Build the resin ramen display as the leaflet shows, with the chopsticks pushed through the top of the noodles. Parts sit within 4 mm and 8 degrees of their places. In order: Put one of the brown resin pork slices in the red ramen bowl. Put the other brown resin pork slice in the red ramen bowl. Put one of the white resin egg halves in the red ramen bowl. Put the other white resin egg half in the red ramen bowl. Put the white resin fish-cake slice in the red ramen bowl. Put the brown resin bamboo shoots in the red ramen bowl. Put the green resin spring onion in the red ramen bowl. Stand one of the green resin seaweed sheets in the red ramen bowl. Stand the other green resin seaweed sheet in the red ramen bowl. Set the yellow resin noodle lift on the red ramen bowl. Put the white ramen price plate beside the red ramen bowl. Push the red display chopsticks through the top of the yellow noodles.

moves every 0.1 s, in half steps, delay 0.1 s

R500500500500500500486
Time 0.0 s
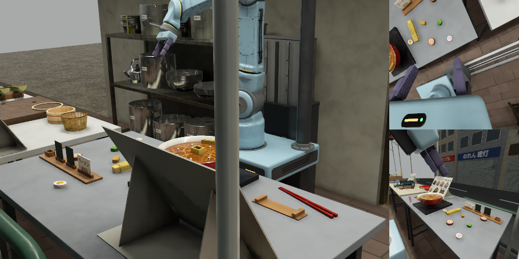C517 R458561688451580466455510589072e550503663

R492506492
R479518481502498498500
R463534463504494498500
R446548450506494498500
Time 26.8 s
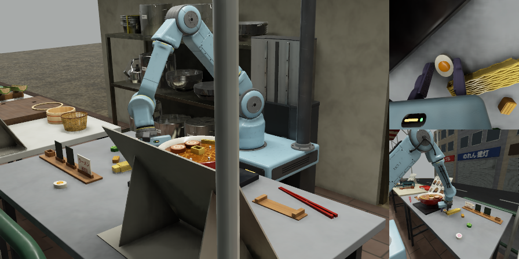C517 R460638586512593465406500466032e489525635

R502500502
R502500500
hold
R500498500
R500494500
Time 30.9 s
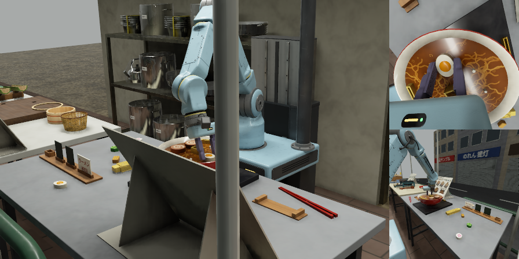C517 R503616543518593467412500452034e516518619

R500500500
R500498500
R498498498
R498496498
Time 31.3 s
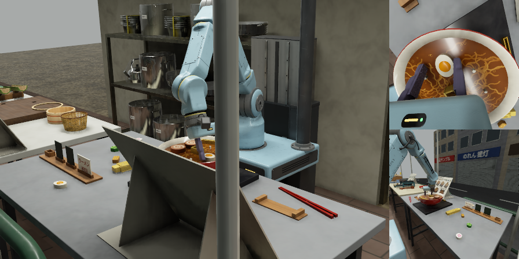C517 R503616542518593467412500453053e516518619

R498490500
R498480500
R496470500
R486464502500504500500
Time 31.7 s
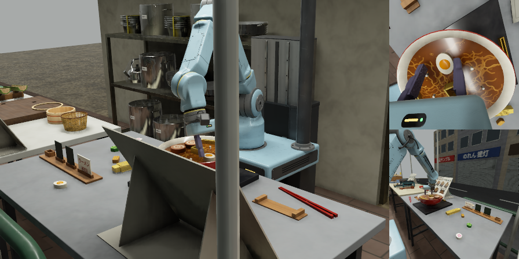C517 R502612542518593467412500452053e518517620

R452472508500512500500
R416484515502522502500
R395492518502526502500
R385492520500528500500
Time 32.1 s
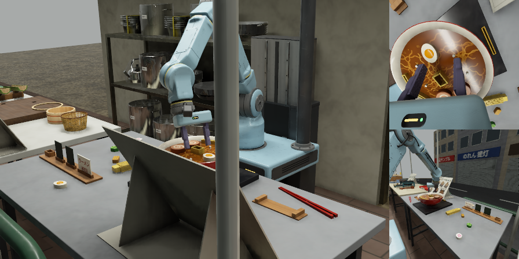C517 R486607545512593466406500465053e515517622

R381494520500530500500
R381494520500530502500
R385496520500530502500e458520497
R385500520500530502500e452526496
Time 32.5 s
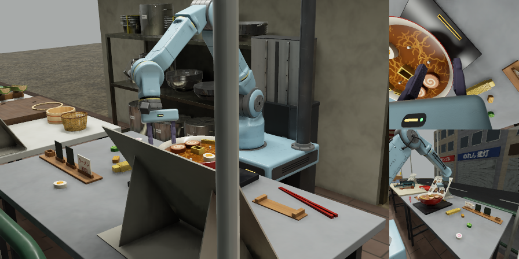C517 R460606550504593464401500487053e506521622

R383508520500528502500
R387518520498528500500
R389528520498528500500
R389534520496528502500
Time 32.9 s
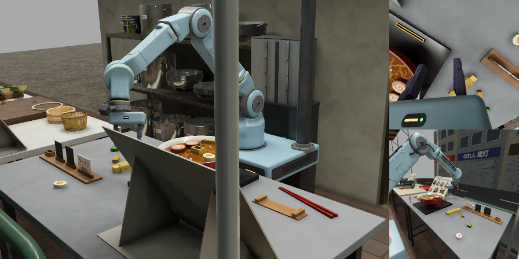C517 R435609554496593463400500510053e494529619

R393538518496526502500
R393542520496526502500
R391544520496526502500
R395542518494526502500
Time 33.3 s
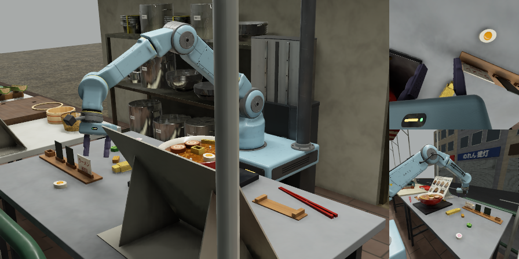C517 R410618558488592463404499529053e481541616

R403538517496524502500
R412536515496522500500
R438524508496516500500
R460516505498510502500
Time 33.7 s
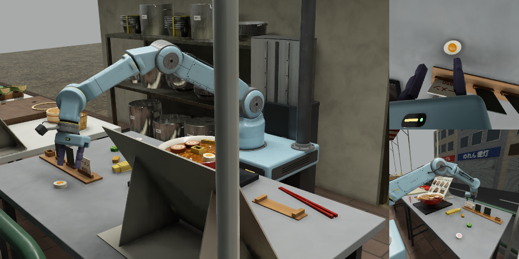C517 R392626562482591463410501545053e471555615

R480508503
hold
hold
hold
hold
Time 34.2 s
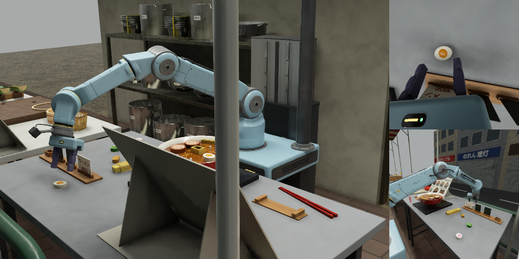C517 R389627562480591463411500546053e470557615

R500514494500496500497
R498528490500492500500
R496540486500490500500
R496542486500490500500
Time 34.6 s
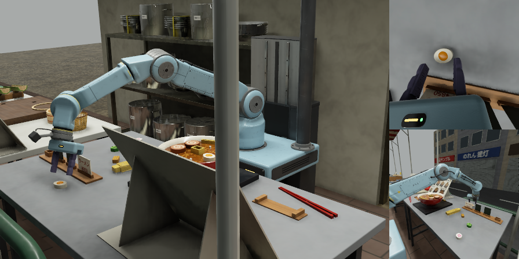C517 R389632560482591462409500542050e467562614

R496538486
R496528490500498500500
R498514494
hold
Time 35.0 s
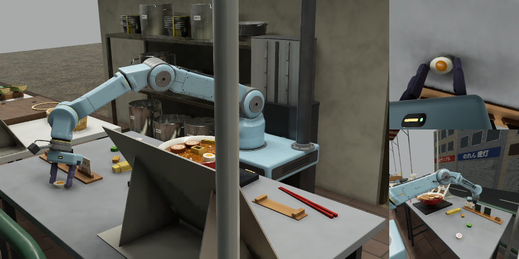C517 R388638558483591462408500539050e465567613

hold
R502500498500500500474
hold
R504500498
hold
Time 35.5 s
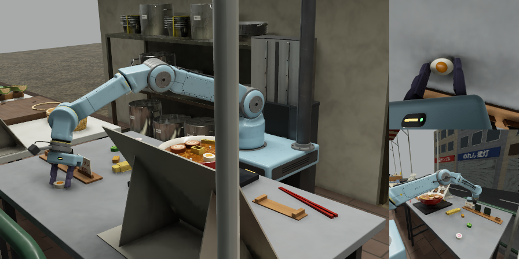C517 R388638557483591461408500539042e466567613

hold
hold
R500498500
R502494500
R504480500
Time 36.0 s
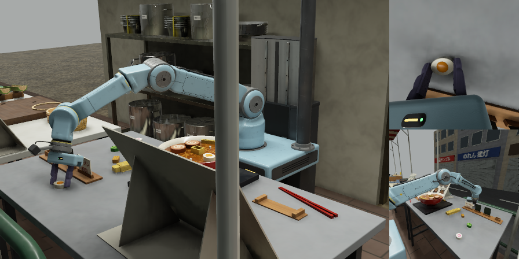C517 R389638557483591461408500539041e466567613

R514464500
R540448501
R566440500500498500500
R584432499500496500500
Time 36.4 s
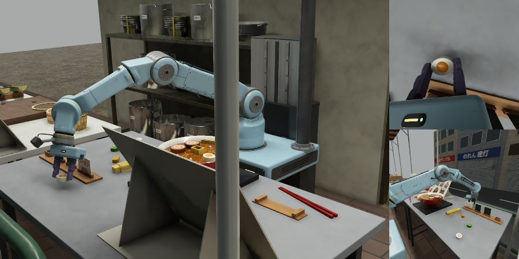C517 R395629557483591461408499539041e473554614

R592428497
R596430499502498498500e571412520
R602434498
R604446498500496500500
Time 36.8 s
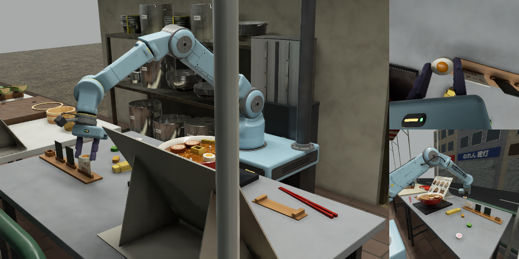C517 R415614557484591461407499537041e489534617

R614458496500496500500
R616474498500496498500
R618488498
R618494498502496500500
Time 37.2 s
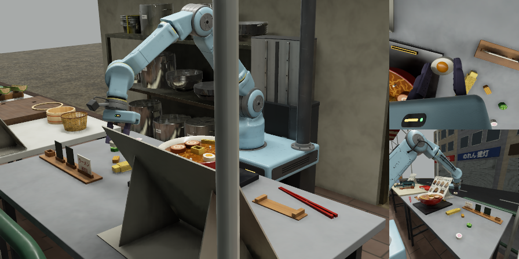C517 R440606557485591460406500534041e506520622

R620498498502496500500
R618500498500496498500
R620500498
R620500498500496500500
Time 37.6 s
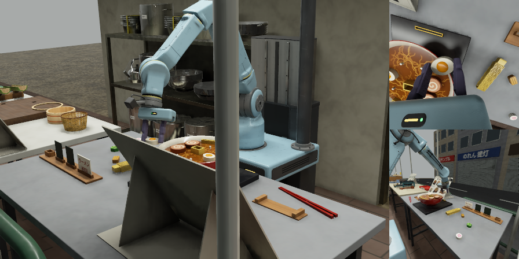C517 R467606556486591460405500532041e521513627

R618500498
R618500498500496500500
R620500498
R606504498500498500500
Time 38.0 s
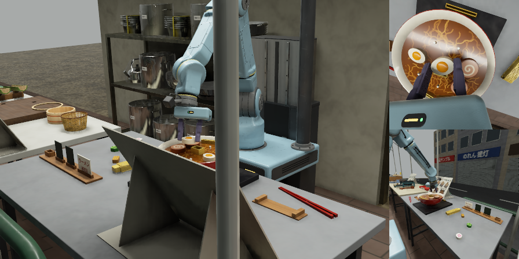C517 R493606556487591460404499529041e535509632

R588512499
R550524498500498498500
R518532499
R500522500
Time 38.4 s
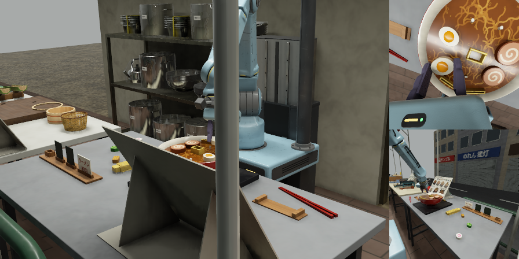C517 R509610556488591460404500528041e539509631

hold
hold
hold
R500504500
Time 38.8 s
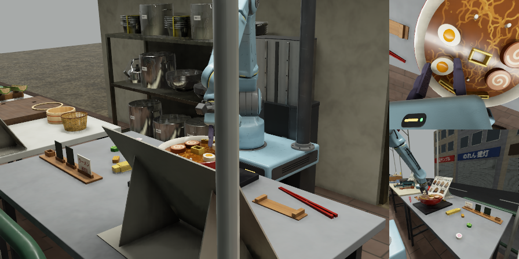C517 R509611556488591459404500528041e539509630

R500508500
R498510500
R500510500500498500500
R500512500
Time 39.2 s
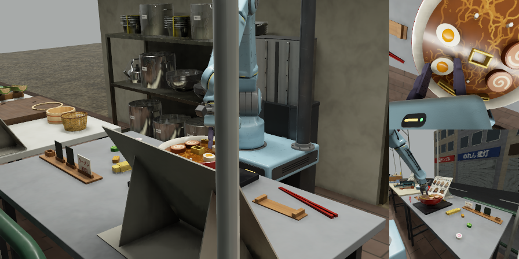C517 R509613556489591459404500527041e538509629

R500512500
R500510500
R500510500
R500508500
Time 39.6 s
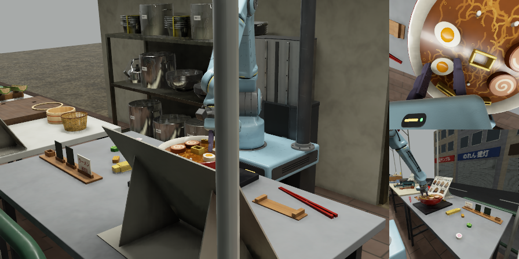C517 R509616556489591459404500527041e537510627

hold
R500504500
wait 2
R500502500500500500510
R500502500500500500506
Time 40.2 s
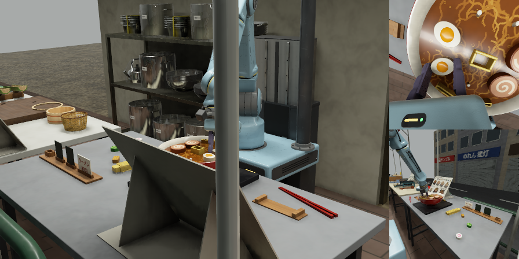C517 R508616556489591459404500527042e536510627

R498500500
hold
hold
R498498500
R498490500
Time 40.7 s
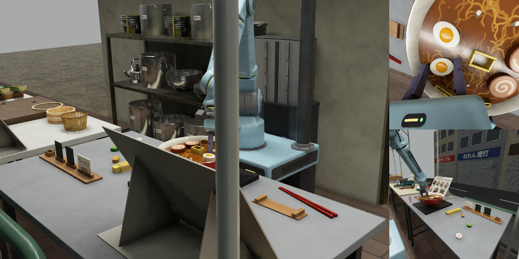C517 R508616556489591459404500527047e536510628

R498480502
R496468506
R491460516500502500500
R470468547502508500500
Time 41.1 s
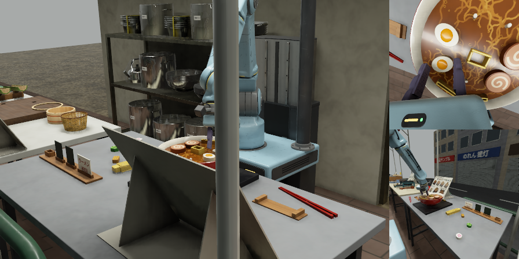C517 R507611557489591459404500527047e538508633

R447480580504512498500
R433488598504514498500
R432494604504516498500
R430502609504516498500
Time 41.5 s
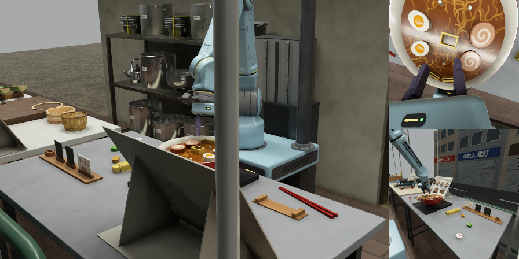C517 R496606575486592462407501536047e536505646

R430510607504516498500
R432520604504516498500
R430526607502516500500
R430528607502516500500
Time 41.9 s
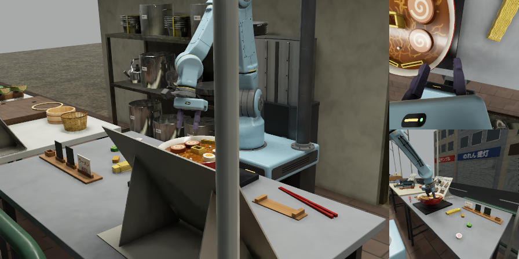C517 R481609598483592466412501547047e533504652

R432528604504516498500
R432530606504516498500
R432530606504516500500
R432530608504516500500
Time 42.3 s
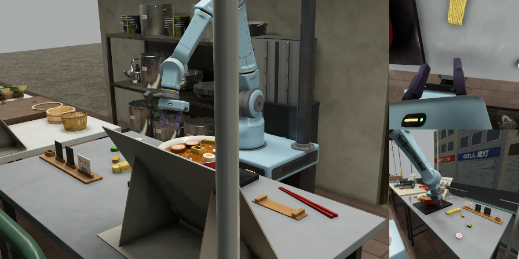C517 R466615621480593470418501557047e524506652

R430530607504516500500
R432528602502516498500
R434528604502516498500
R439526598504516500500e433524518
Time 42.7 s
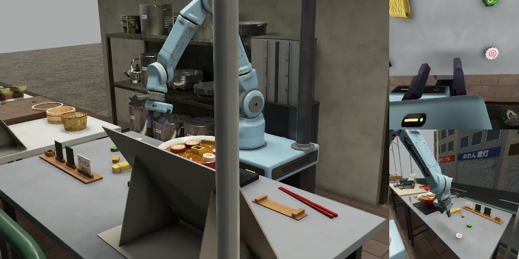C517 R450621645478594474426501567047e509510652

R445522586504514500500
R458518566502510500500
R471512541502506500500
R489504518
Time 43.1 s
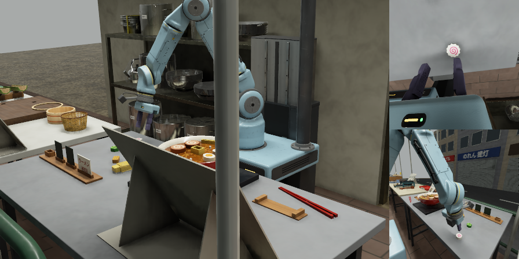C517 R440626661476595478432500573047e498514655

R496502506
hold
hold
R498514494500498500493
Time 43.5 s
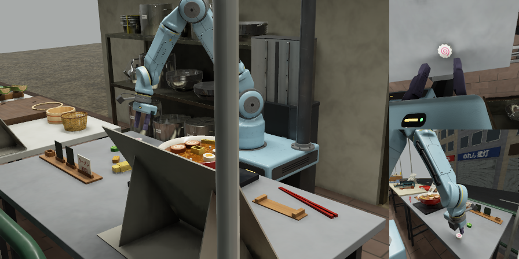C517 R439627663476595478432500574047e498514655

R496528490500496500500
R492540488500494500500
R492544488500494500500
R492538490
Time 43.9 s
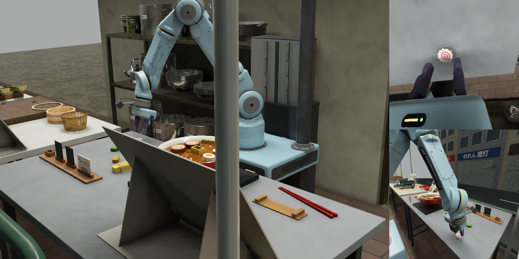C517 R437633661477595478430500571040e491519655

R496528494
R498516498
hold
hold
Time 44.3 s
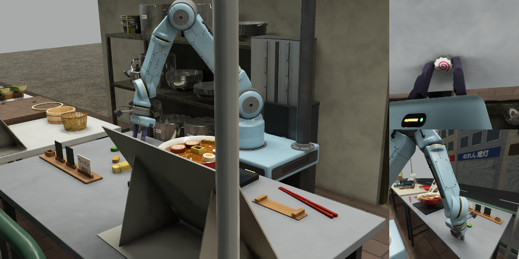C517 R436638660477595477429500571040e487521656

hold
R502500498500500500482
R502500496
R502500496
hold
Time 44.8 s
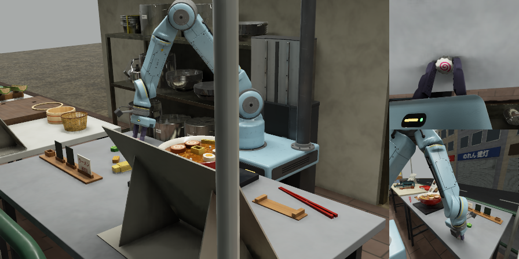C517 R437638659477595477429500571031e488521655

hold
hold
R500498500
R502494500
R504482494
